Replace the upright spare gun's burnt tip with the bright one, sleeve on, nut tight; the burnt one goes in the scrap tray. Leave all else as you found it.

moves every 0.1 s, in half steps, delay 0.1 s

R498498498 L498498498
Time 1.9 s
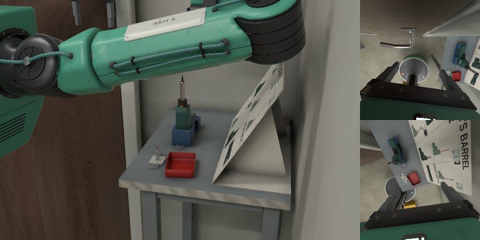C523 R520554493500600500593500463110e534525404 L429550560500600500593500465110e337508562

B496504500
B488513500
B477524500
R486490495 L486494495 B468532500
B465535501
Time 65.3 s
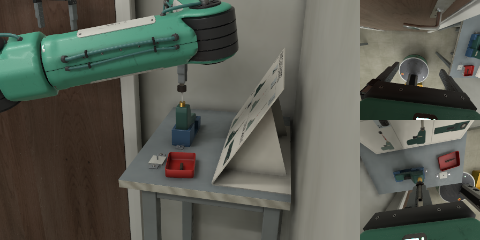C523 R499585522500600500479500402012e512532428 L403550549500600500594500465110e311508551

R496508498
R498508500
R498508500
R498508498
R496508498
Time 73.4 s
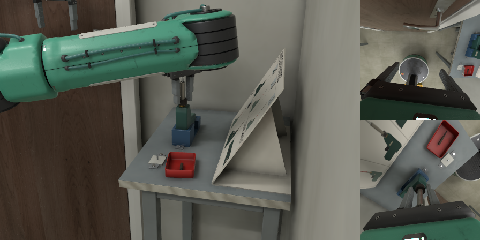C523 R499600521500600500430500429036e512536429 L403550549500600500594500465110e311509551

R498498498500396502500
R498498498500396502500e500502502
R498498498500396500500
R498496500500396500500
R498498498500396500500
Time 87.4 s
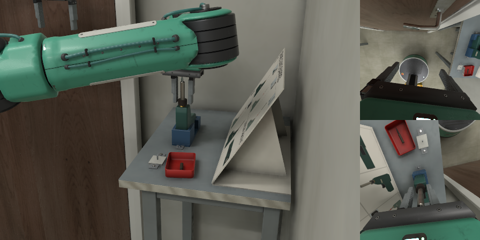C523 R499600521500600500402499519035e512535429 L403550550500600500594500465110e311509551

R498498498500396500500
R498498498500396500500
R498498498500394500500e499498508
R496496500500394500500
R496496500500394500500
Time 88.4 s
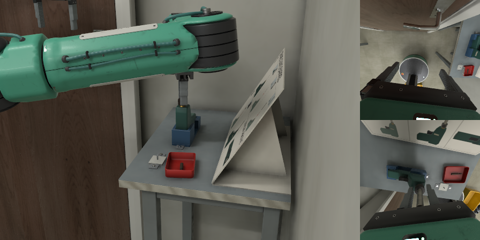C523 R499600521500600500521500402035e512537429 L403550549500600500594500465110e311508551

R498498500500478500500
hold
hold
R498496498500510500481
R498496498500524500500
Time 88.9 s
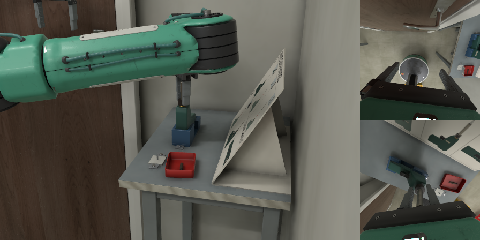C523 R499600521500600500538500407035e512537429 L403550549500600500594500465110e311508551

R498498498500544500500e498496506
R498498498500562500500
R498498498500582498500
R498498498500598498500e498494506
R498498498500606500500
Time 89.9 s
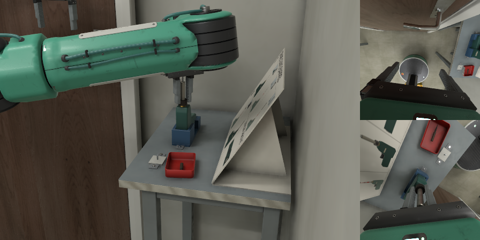C523 R499600521499600499408499462026e512536429 L403550549500600500594500465110e311509551

R498498498500606498500e498492504
R498498498500606498500
R500498498500606498500
R500498498500602498500
R500498498500576498500
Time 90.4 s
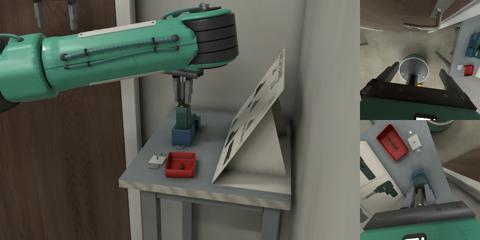C523 R499600521499600500417499556026e512535429 L403550549500600500594500465110e311509551

R500498498498548498500
R500498498498534498500
R500498498498532498500e498494506
R500498498500532498500
R500498498500532498500
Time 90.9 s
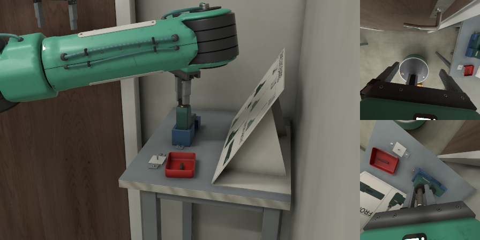C523 R499600521499600501449499586026e512535428 L403550549500600500594500465110e311509551

R500498498498530498500
R500498498498532498500
R500498498498532498500
R500498498498530498500
R500498498498524498500
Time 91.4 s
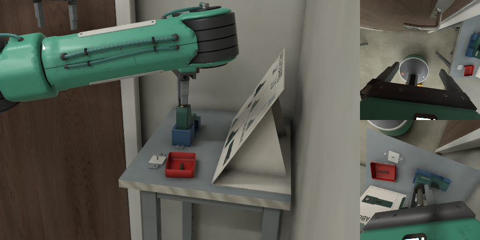C523 R499600522499600501476499597026e512535429 L403550549500600500594500465110e311509551

R498500496500516498500
R498500496500512498500
R500498498498512500500e497490510
R500498498498512500500
R498498498498512498500
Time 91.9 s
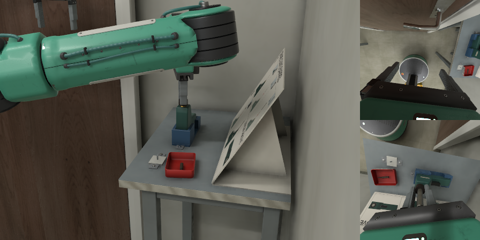C523 R499600521499600501489499599026e512534428 L403550549500600500594500465110e311509551

R498498498498512498500
R500498498500512500500
R500498498500512500500
R498498498500512500500
R498498498500496500500
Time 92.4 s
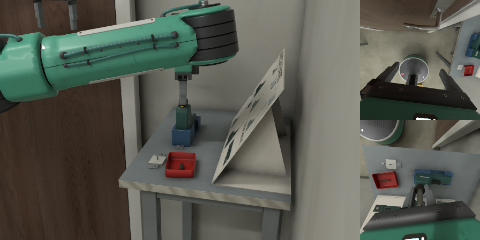C523 R499600521500600501498499600026e512533429 L403550549500600500594500465110e311509551

hold
hold
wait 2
R498498498500500500540
R498498498500500500540
R498498498500500500540
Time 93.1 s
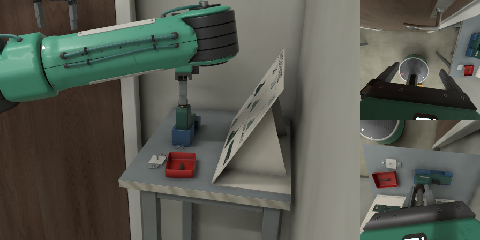C523 R499600521499600501496499600032e512534428 L403550549500600500594500465110e311509551

R496496500500500500527
hold
hold
R498490498
R498474498
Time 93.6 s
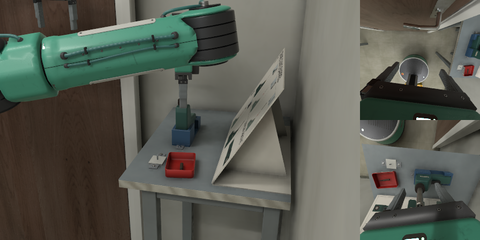C523 R499600521499600501496499600080e512534429 L403550549500600500594500465110e311509551

R498452498
R498430498
R498414498
R496408498e492468507
R496408500e491464509
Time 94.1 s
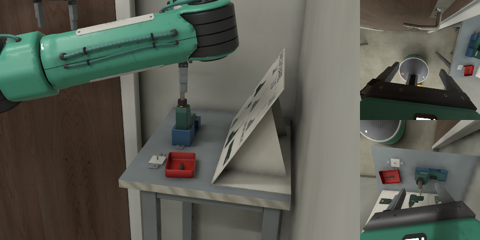C523 R499586521499600501496499600080e511530428 L403550549500600500594500465110e311509551

R498408500
R498416498
R498434498
R498456498
R498476498
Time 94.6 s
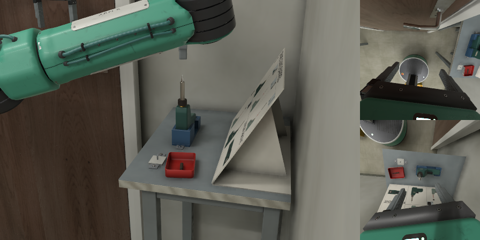C523 R499564521499600501496499600080e509522429 L403550549500600500594500465110e311509551

R496490498
hold
hold
hold
hold
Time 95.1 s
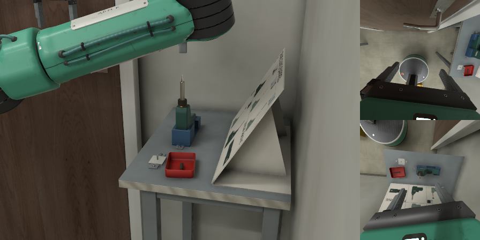C523 R499561521499600501497499600080e509521429 L403550549500600500594500465110e311509551

hold
hold
hold
hold
hold
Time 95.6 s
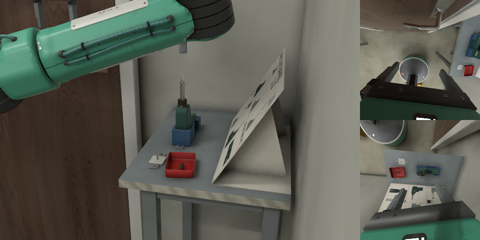C523 R499561521499600501497499600080e509521429 L403550549500600500594500465110e311509551

done
